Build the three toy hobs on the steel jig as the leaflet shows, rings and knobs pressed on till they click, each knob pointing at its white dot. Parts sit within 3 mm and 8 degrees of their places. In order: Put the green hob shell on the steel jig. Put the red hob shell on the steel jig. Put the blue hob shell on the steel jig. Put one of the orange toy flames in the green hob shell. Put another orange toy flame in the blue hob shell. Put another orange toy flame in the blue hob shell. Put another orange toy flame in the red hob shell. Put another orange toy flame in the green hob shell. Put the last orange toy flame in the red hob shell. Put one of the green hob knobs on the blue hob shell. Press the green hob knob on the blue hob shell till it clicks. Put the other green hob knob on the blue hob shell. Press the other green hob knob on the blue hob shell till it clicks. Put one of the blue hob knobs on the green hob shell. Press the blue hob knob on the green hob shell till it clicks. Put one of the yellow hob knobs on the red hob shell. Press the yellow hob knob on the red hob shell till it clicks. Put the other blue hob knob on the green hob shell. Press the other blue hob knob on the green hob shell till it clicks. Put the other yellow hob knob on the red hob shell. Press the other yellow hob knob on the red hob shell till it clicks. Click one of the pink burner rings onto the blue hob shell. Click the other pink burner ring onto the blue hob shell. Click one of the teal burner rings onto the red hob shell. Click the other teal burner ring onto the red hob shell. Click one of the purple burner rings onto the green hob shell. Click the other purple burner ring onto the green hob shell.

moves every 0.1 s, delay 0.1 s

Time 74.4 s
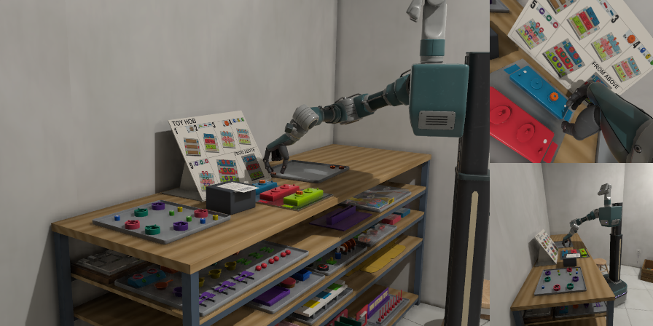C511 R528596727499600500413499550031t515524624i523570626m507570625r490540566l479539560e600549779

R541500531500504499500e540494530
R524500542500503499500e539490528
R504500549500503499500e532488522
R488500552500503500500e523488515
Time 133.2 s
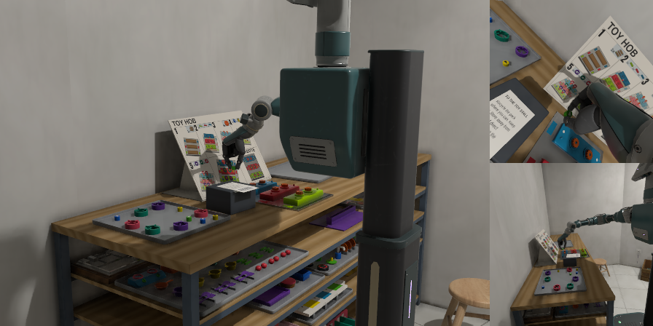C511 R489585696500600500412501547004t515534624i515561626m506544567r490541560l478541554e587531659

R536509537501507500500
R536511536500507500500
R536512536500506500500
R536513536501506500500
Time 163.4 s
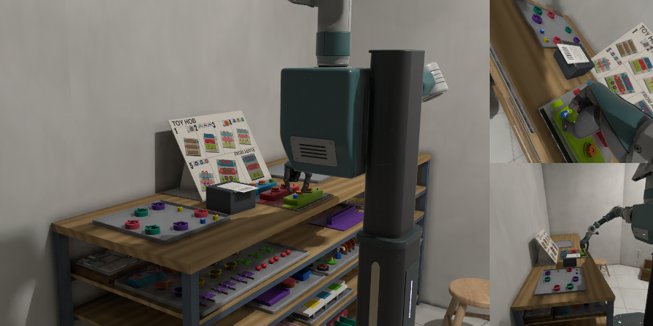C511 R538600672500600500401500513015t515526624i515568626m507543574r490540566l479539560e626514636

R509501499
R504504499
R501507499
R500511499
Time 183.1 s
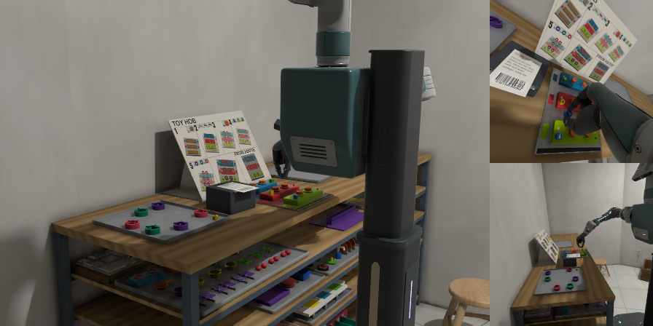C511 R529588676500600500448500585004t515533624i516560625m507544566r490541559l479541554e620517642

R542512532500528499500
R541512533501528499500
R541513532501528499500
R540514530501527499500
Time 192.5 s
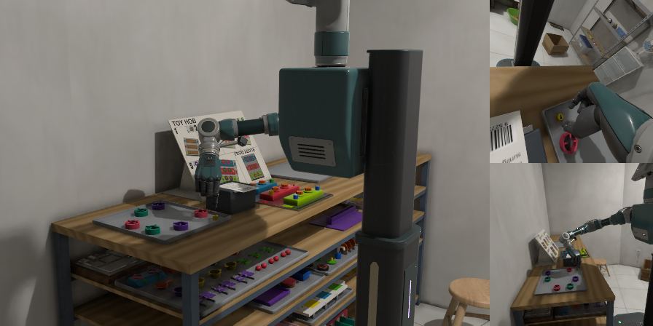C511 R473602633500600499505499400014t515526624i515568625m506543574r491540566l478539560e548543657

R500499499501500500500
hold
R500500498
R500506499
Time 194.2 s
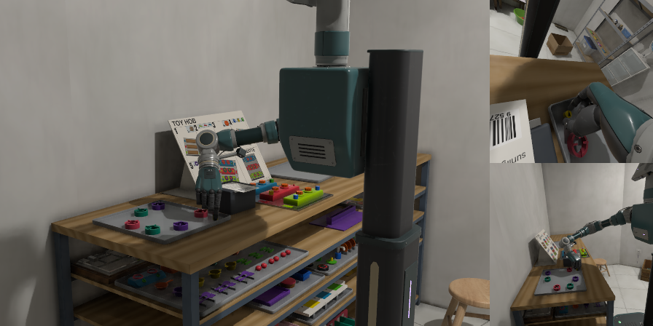C511 R473610633500600500507500400007t515531624i515562626m506543574r491540566l478539560e547546656

Rt500499500i500497500
Rt501504499i501495498m500500499r500500499l501500499
R500498499t501506498i501495497m500500497r500500497l501500497
R500487499500502500500t501508498i501494498
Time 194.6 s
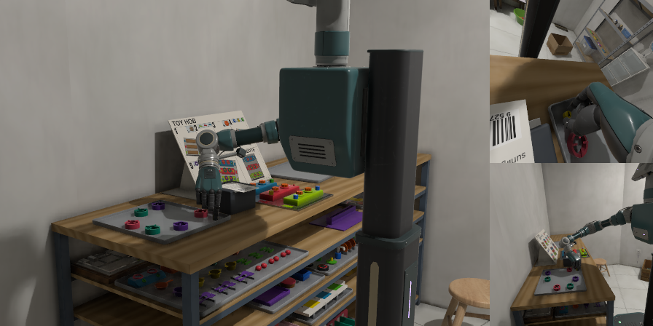C511 R473610633500600500507500400005t515531625i516559626m506543574r491540566l479539560e547546656

R500473499500506500500m500500497r500500497l500500497
R501462500500516500500m500500497r500500497l500500498e517483509
R503457502500526500500m500500497l500500498e528479511
R509458510500531500500
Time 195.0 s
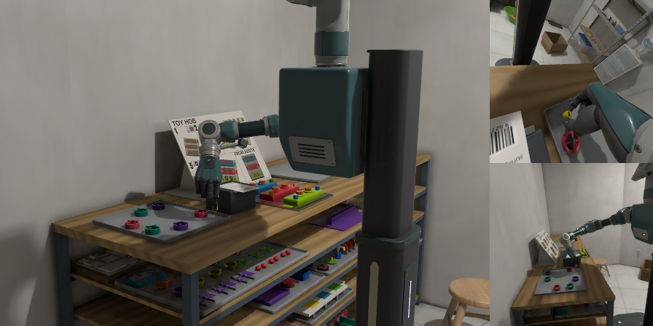C511 R473600633500600500496500400004t515532624i516559626m506544570r491540562l479539556e551542658

R516463519500532500500m500500497r499501499l500501498
R524476528500533500500
R529489534500533500500
R531497538500533500500r500501499
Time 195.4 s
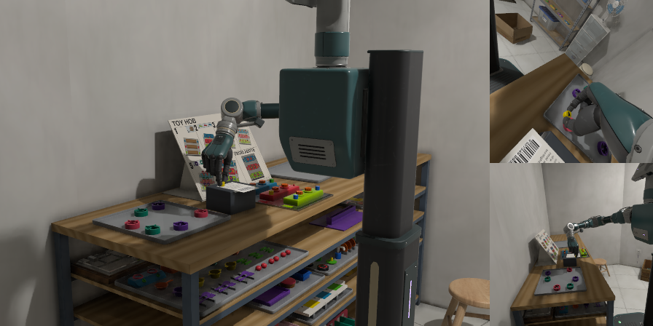C511 R480585641500600500451500413004t515532624i516559626m507544567r490540560l479540554e570534661

R532499538501533500500
R532499538501533500500
R532500537500533500500
R532500538500533500500
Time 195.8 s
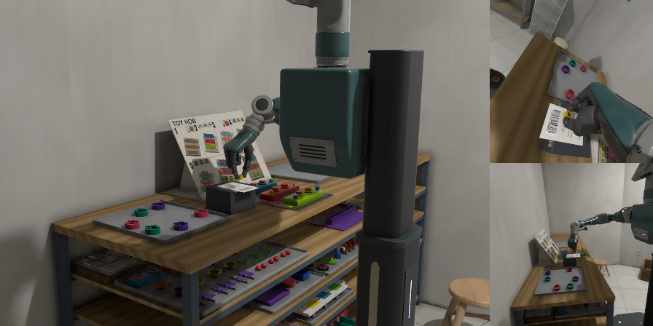C511 R494585658500600500415500447004t515532624i516559626m507544567r490541559l478540553e592529658

R532501538501533499500
R531502538501533499500
R531504537501533500500
R531506537501533500500
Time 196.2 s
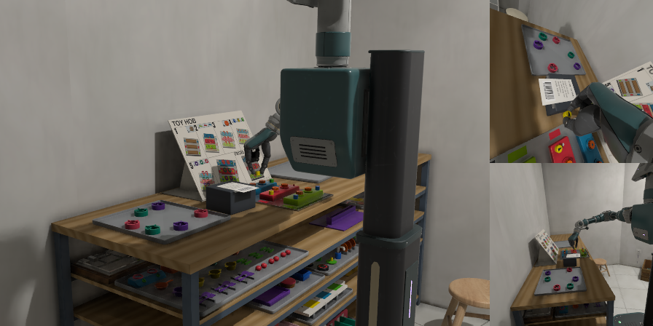C511 R507585675500600500400500493004t515532624i516559626m507544567r490541559l479540553e607523652

R532508537501532500500
R531510537501533500500
R531511537500533500500
R531511537500533499500
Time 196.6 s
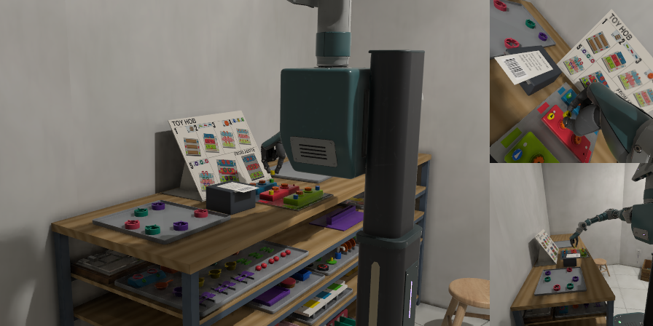C511 R521589692500600500409500541004t515532624i516559626m507544567r490541559l479540553e614519647

R531512536501533499500
R530514535501533499500
R527517532501531499500
R519519523501523500500
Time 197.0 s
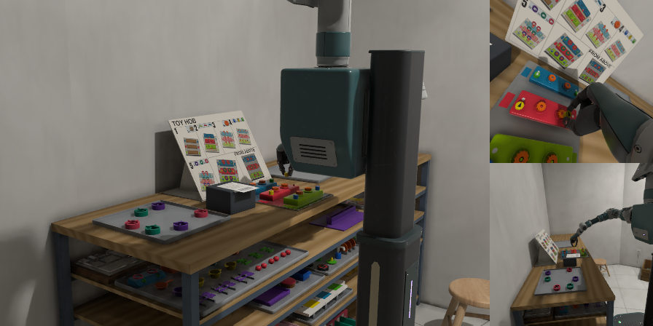C511 R534594708500600499438501579004t515532624i516559626m507544567r490541559l479540553e615519646

R511519513501514500500
R505512505501507499500
R502505500
hold
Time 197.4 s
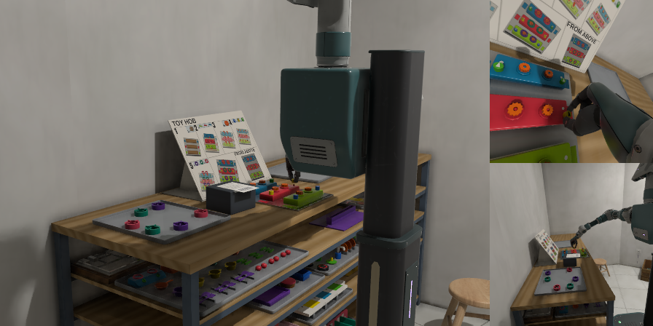C511 R540602716500600500459500591004t515532624i516559626m507544567r490541559l479540553e613521648

hold
hold
R499499499500503500500
R499500500500506500500
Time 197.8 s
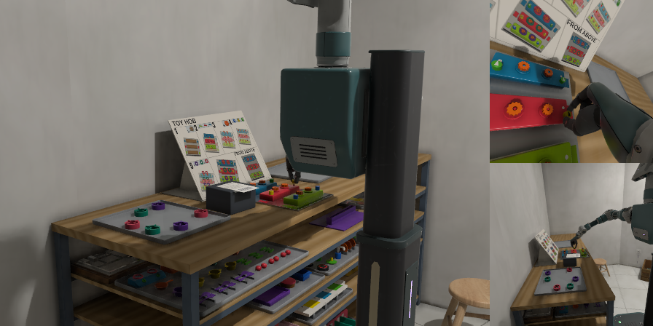C511 R540602715500600500459500591004t515532624i516559626m507544567r490541559l479540553e613521648

R499501499
R500502499
R500503498
R500503498
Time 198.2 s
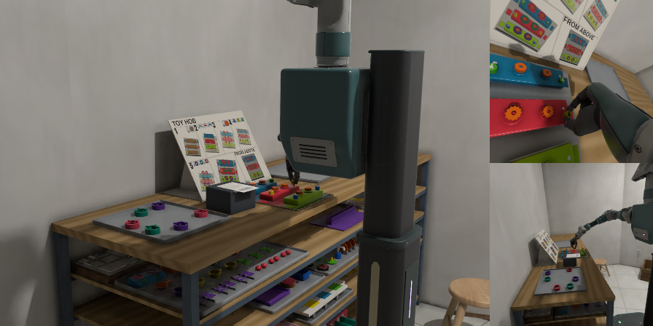C511 R539603716500600500464500593004t515532624i516559626m507544566r490541559l479540553e612522649

R500503499
R500502499
hold
hold
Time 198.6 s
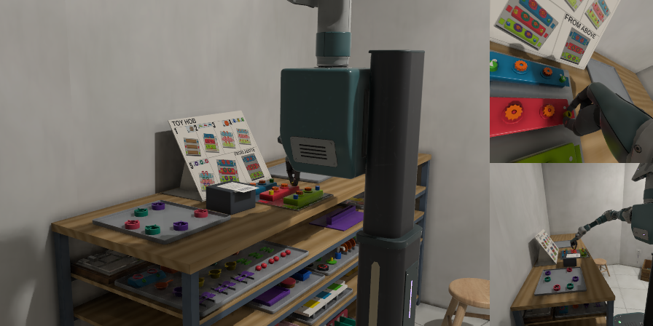C511 R539604716500600500464500593004t515532624i516559625m507544566r490541559l479540553e611523649

Rt501505499i500496499
Rt500502500i500499500
Rt500499500i500501500
Rt500499500i500501500
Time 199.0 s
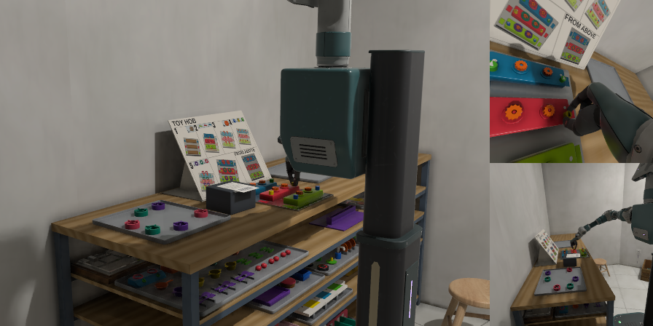C511 R539604716500600500464500593005t515532624i516559626m507544566r490541559l479540553e611523649

R500499499500501500500t500498500i500502500
Rt500498500i500503500
Rt500495500i499507500m500500501r500500501l500500501
Rm500499503r500500502l500499503
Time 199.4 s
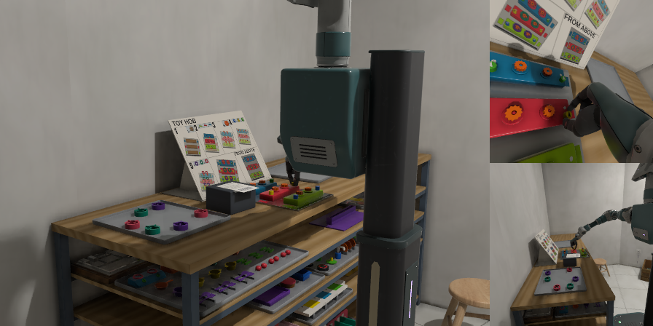C511 R539604716500600500465501594008t515530625i516561626m507544566r490541559l479540553e611523649

Rt500498500m500498504l500499504
Rm500499504r500500502l501499504
Rr500500502
Rm500500502r500500502
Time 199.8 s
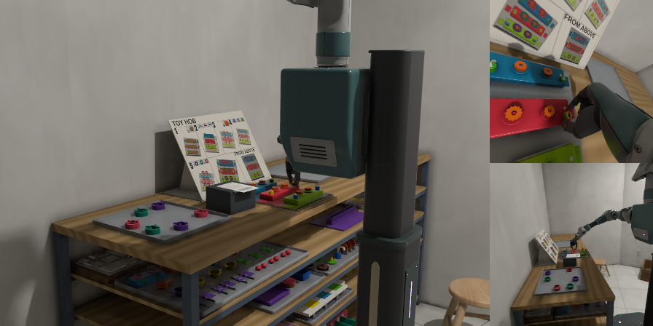C511 R539604716500600500465500594014t515526625i515567626m507542570r490541561l478539557e611523649

Rm500500502r500500502l500500501
Rr500500502l500500501
Rm500501501r500500502
Rm499501501
R500498498r500499501
R500492498m500501501r500499501
R501486497m500501501
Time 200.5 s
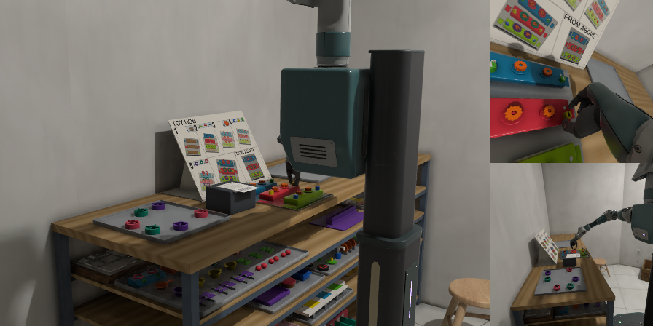C511 R539604716501600500465500594014t515526625i515568626m506543573r490541565l479539559e611523649

R503488493
R506494488
R507499486
R506500488
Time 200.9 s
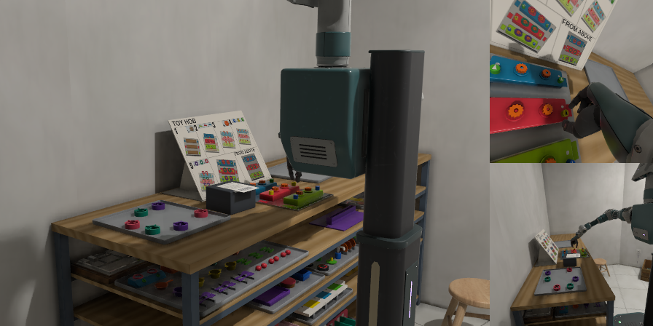C511 R540600713500600500465500594014t515526625i515568626m506544574r490540566l479539559e614520647

R503502492
R501505496
R501509498
R501512499
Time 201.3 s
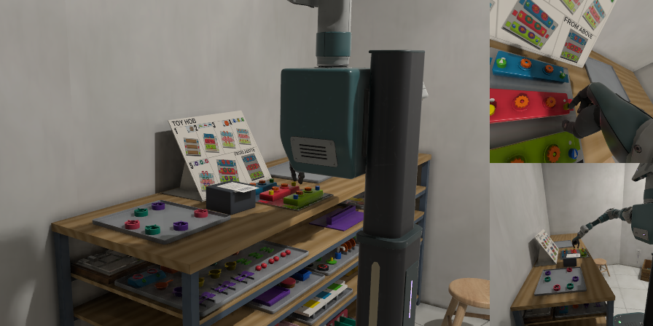C511 R542601710500600500465500594014t515526625i515568626m506544574r490540566l479539559e615519646

R501517498i500501500
R501520497
Ri500504501
hold
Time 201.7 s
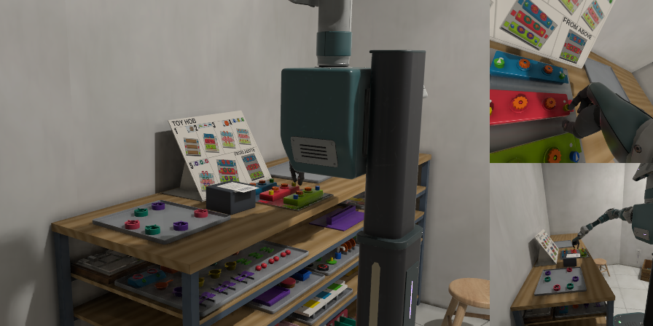C511 R542602711499600503465497594013t515526625i515564624m506544574r490540566l479539559e615519647

R501510495i499506502
R501502495
R500495497i499506503
R500489498i500505502
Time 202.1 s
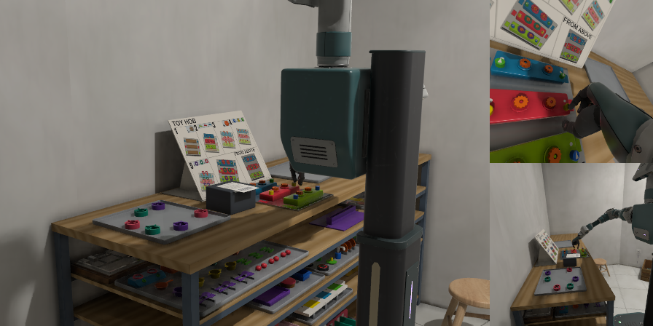C511 R542602711499600501465498594014t515526625i515566625m506544574r490540566l479539559e615519646

R500489498
Ri500497499
hold
Ri500497499
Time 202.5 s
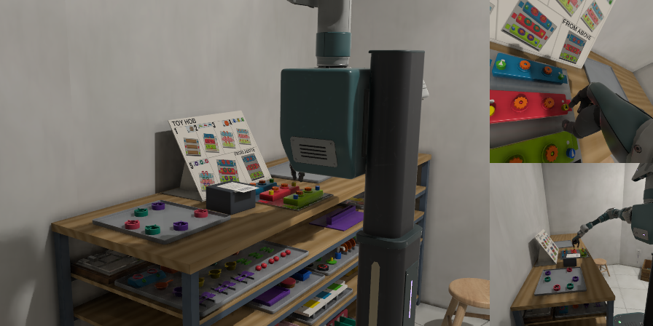C511 R542599710500600500465500594016t515526625i515570626m506544574r490540566l479539559e616518646

hold
Rt500496501i500505501m500500504
Rt500485502i501517502m499503521
Rt500472501i504529501m498525542
Rt501469498i508530498m499548544
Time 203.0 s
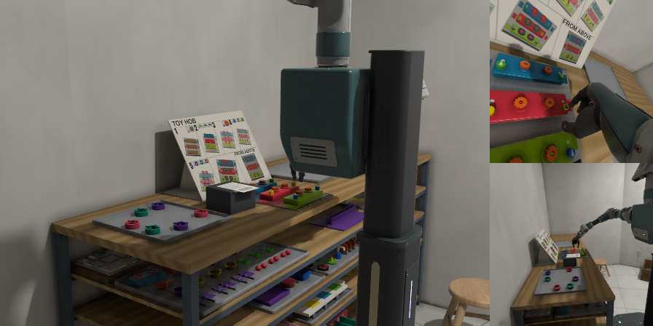C511 R542599710501600500465500594023t515521626i515575627m506543582r490540566l479539559e616518646

Rt501476496i506520496m501556526
Ri504509497m502535507
Rm502519500
hold
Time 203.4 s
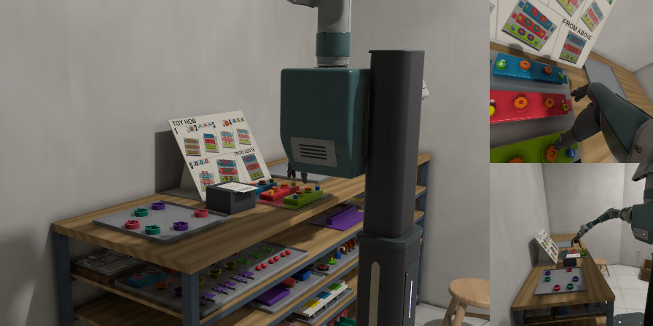C511 R542599710501600500465500594096t515489623i522602626m506599625r490540566l479539559e616518646

Ri501504499m500504500
hold
hold
hold
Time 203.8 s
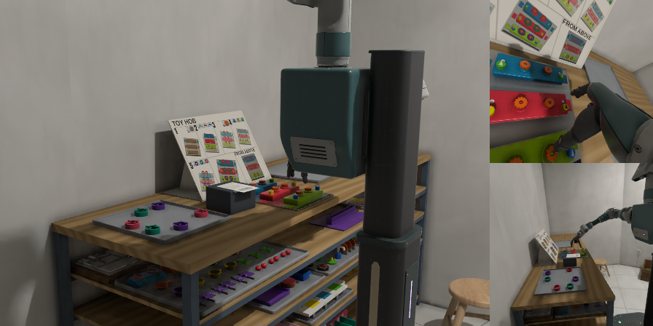C511 R542599710500600500465500594096t516487623i523604625m506606625r490540566l479539559e616518646

hold
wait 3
R492491493t499511502i500494501m500494500
R483484486t499516502i500488501m500488500
R471482476t500515501i500489500m500488500
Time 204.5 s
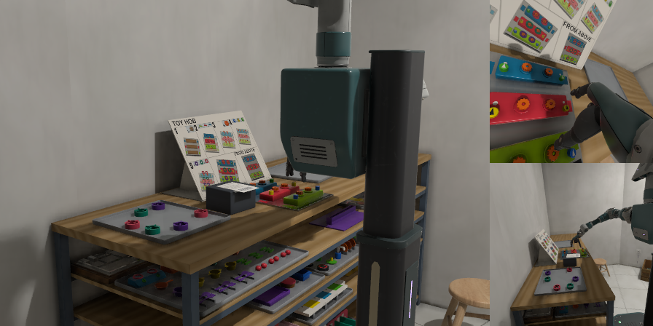C511 R540597709500600500465500594093t515493624i523600626m506603625r490540566l479539559e616518646

R462485470t500510500m500488500
R457486467t500509499i500493499m500488500
R457486467t500505500i500489500m500488500
R457486466500499500500t500505500i500489500m500495500
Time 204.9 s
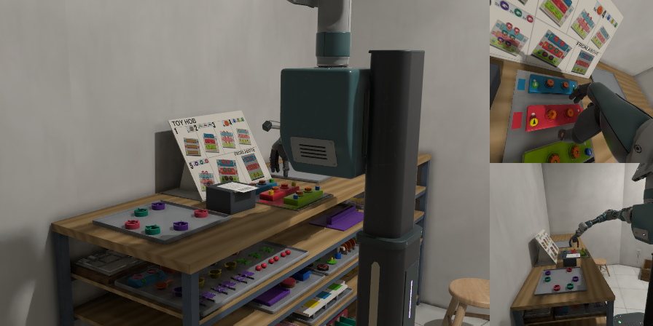C511 R524590697500600500465500594064t515509624i523588625m506586625r490540566l479539559e612521649

R457487466t500504500i500495500m500496500
R457489466t500502500i500501500m500499500e469516514
R456492466t500505500i500499500m500496500r500500498l500500498e464516514
R456495465t500499500i501500500m501500500r499500500l500500501e459516513
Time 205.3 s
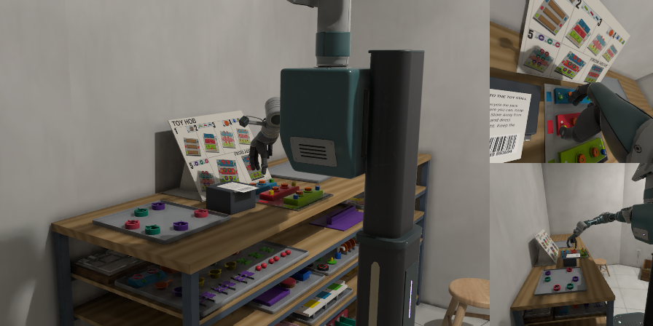C511 R506585683500600500464500593054t515512624i523582625m506581625r490540566l479539559e600528655

R456497465t500504500i500497500m500498500r500500499l501500500e456517511
R456499465t500499500i500499500m499500500r500500501l500500501e452518508
R456500465t500501500m499500500e451515506
R456500465t500499500
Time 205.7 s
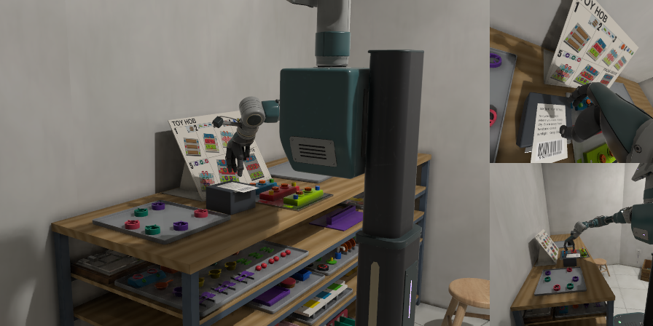C511 R487585668500600500464500593050t515514625i524580625m506580625r490540566l479539559e580536659

R456499466m501500500
R456500465
R457502465
R457504465501499500500
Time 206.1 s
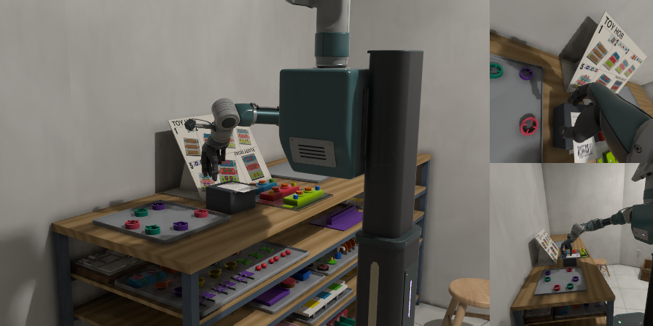C511 R467585654501600499464501593051t515514625i524580625m507580625r490540566l478539560e558542659

R457506466e450507485
R457508466e452506482
R457509466e453507478
R457511466e455508475
